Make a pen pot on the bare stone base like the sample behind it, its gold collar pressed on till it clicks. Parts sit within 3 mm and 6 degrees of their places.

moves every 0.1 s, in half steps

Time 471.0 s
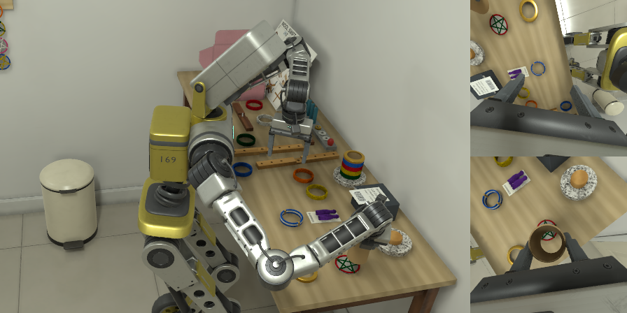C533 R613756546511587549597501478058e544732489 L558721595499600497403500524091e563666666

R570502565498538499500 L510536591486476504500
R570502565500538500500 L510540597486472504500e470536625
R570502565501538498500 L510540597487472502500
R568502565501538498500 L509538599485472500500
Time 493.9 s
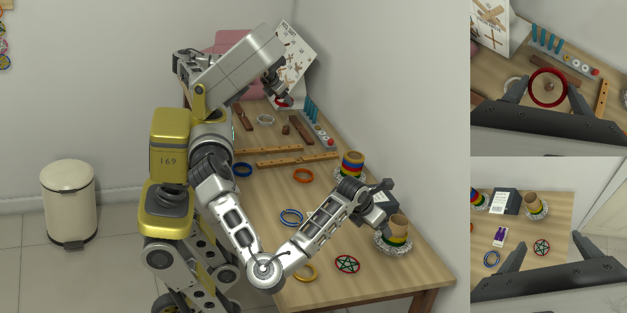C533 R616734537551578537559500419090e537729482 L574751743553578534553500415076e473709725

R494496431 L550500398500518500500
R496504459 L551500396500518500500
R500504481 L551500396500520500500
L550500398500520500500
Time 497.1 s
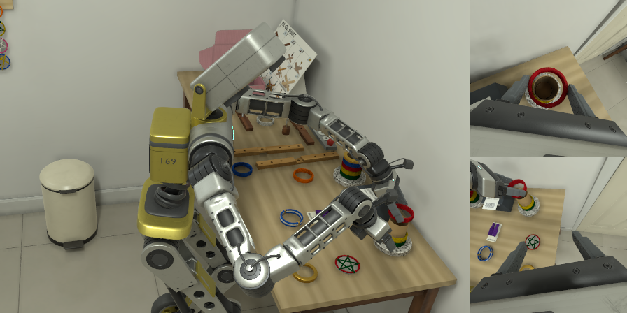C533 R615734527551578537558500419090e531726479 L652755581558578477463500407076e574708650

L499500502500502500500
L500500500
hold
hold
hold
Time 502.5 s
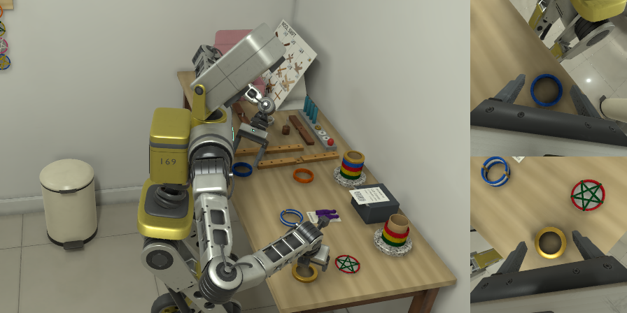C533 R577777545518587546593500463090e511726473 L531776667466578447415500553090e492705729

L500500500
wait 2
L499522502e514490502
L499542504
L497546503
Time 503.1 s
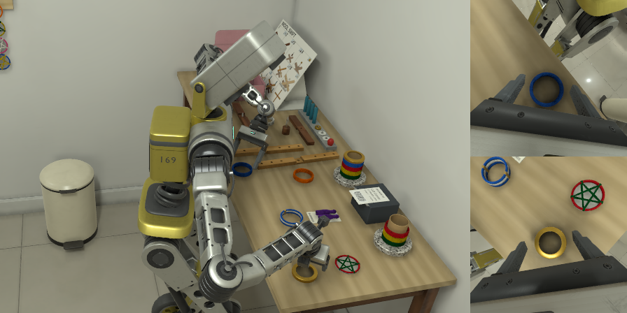C533 R577777544518587546593500463090e511725473 L531780668466578447415500553090e494704730

L499538502
L499522502
L500508500
hold
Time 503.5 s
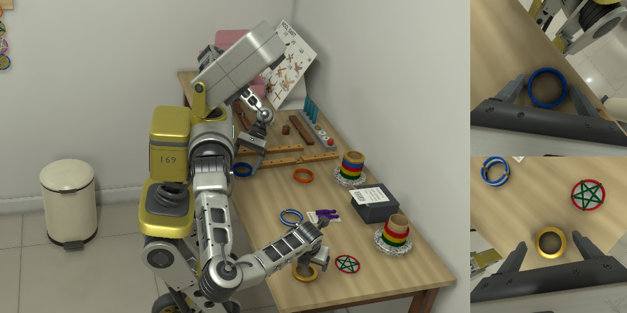C533 R577777545518587546593500463090e511726473 L531785668466578447415500553090e497705730

hold
L500500500500500500482
hold
hold
hold
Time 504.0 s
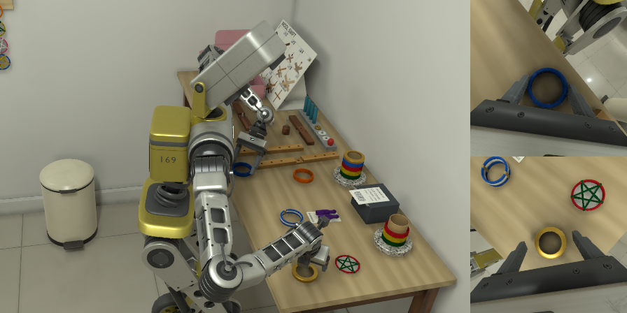C533 R577777545518587546593500463090e511726473 L531785668466578447415500553076e497705730

L500496500500500500494
L500472500500498500500
L507448496500496500500
L535444475500484500500
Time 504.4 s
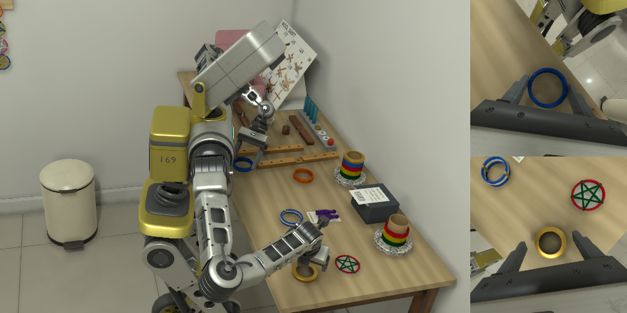C533 R577777545518587546593500463090e511726473 L532778667468578446414500551076e494704730

L567450451500472500500
L586464436500464500500
L594474432498462499500
L596482431498462499500
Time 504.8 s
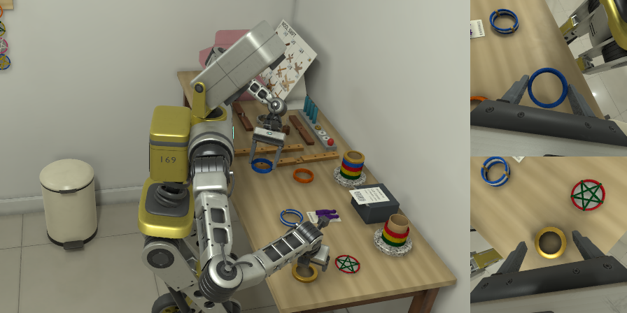C533 R577777545518587546593500463090e511726473 L548772656480578440405499531076e503707730

L596482431500462500500
L596482431501462498500e582510485
L596484433499462498500e582506479
L596484433501464498500e585502474
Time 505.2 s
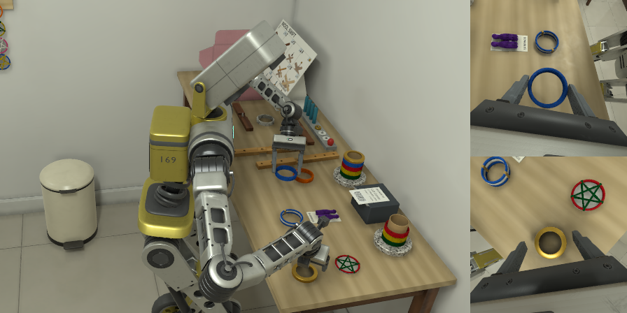C533 R577777545518587546593500463090e511726473 L570767639499578437400499501076e521709727

L596484433500464500500
L596484433500462500500
L596484433501462498500
L596482433501462498500
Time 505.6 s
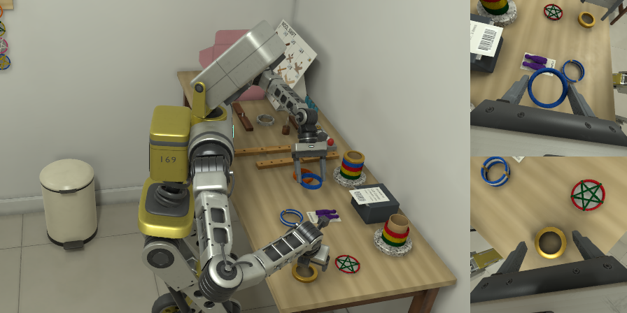C533 R577777545518587546593500463090e511725473 L590764625516578439403499474076e539710718

L595482435501462498500
L595484435501462498500
L593484434501464498500
L593484434501464498500e567488424
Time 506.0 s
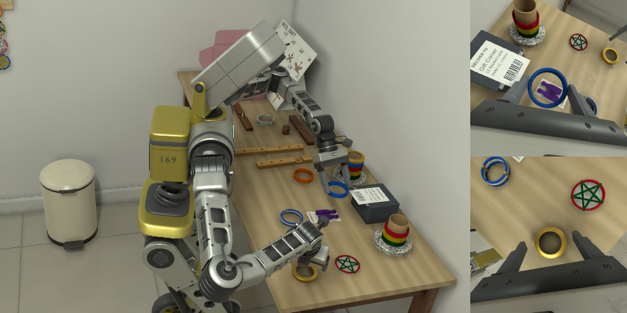C533 R577777545518587546593500463090e511726473 L610760611531578446413499450076e555709705

L595484435501464498500e563486417
L595484437501464498500e556490413
L595484437501462498500e550494406
L593484436500462500500e547492395
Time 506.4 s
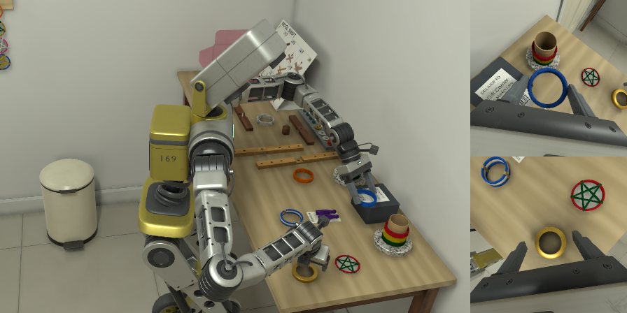C533 R577777545518587546593500463090e511725473 L629756597544578456430499429076e567706686

L593488436500464500500e538492390
R500500500 L592488438501468498500
L586488443501472498500
L568502456
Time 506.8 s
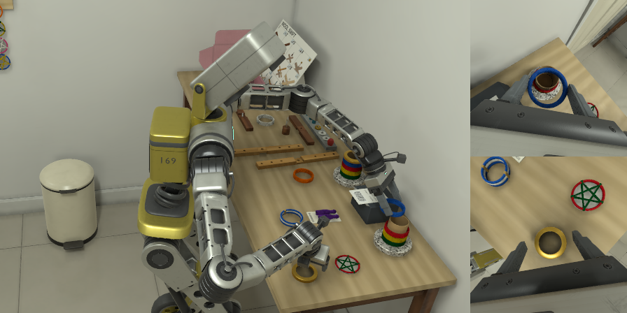C533 R577777545518587546593500463090e511726473 L647754584552578466446499416076e574705662

L547512470502494499500
L525510487
hold
L501502502
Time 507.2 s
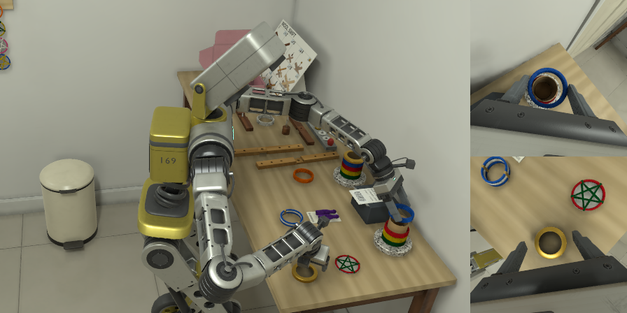C533 R577777545518587546593500463090e511726473 L652755581553578467447500415076e574707652

hold
hold
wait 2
R498518499 L501516502
R496536499 L503530503
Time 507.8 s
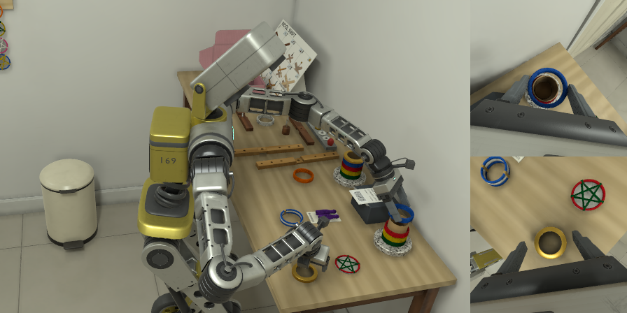C533 R577779545518587546593500463090e511726473 L652756581553578467447500415076e574708652

R498542499 L504538501
R500534500 L502536501
R500520500 L498538499
L500534500
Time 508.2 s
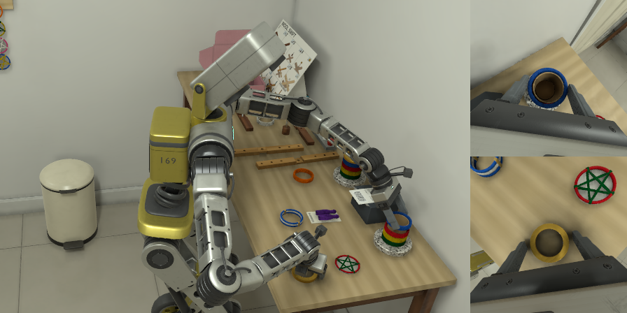C533 R577786544518587546593500463090e511729474 L652764581553578467447500415076e574712652

L500520500
L500506500
hold
hold
R500500500500500500475 L499502502500500500514
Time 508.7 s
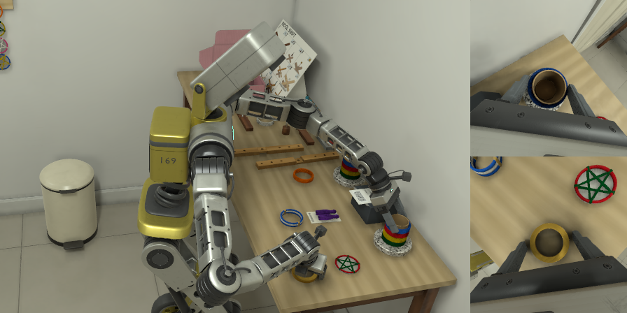C533 R577786544518587546593500463090e511729474 L652767581553578467447500415076e574713651

hold
hold
hold
R500486500 L501484498
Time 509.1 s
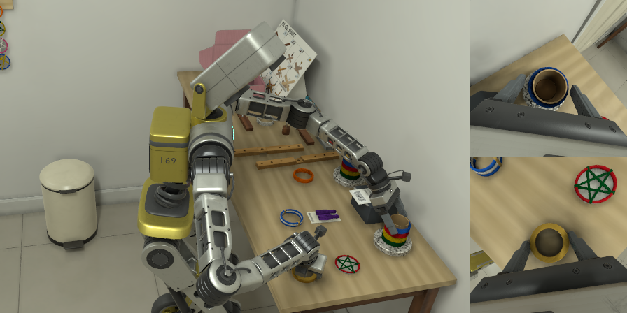C533 R577786544518587546593500463076e510729474 L652767581553578467447500415090e574713652

R502460501 L501460498
R520442510500508500500 L500430500
R553438527500522500500 L498408506
R580448539500532500500 L493394508
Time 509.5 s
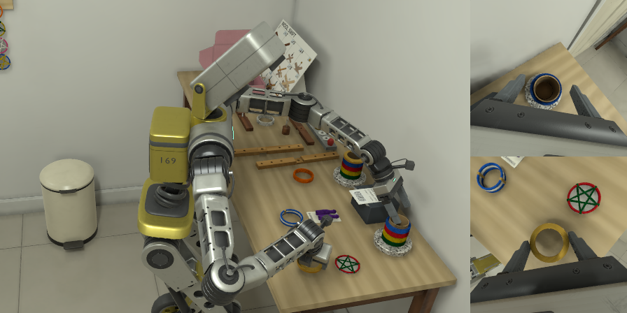C533 R581776547521587545590500456076e515731476 L652754581554578467447500415090e574707653

R595458546500534500500 L488392517
R597466551500534500500 L476400530
R599470551500534500500 L463414547
R600470549501534498500 L451438565
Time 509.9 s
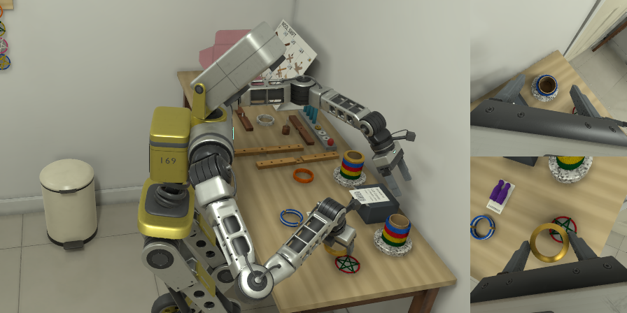C533 R599769556530587539578501438076e535744490 L648735586554578467447500415090e573696663

R598470549499534498500 L440468580
R598472549499534498500 L434490586
R598472549500534500500 L431500590
R598472549500534500500 L431502590e454498601
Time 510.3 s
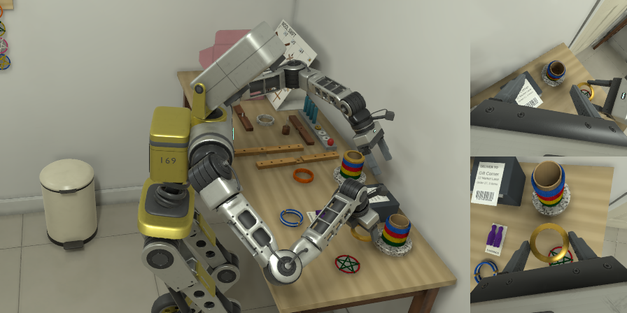C533 R623762568540587529558501419076e553744506 L633728605554577467447500415090e567693685

R596472548501534498500 L431502590e445496598
R597474546499532498500 L431504590
R595478546501532498500 L431506588
R582486540501526498500 L433504588
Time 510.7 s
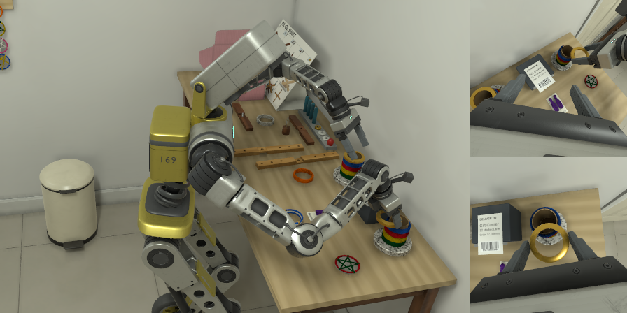C533 R643756578545587519537501407076e567736525 L619728624554577467447500415090e554693705

R562500529501514498500 L431502590
R539506516 L431502590
L431504588
L434506586
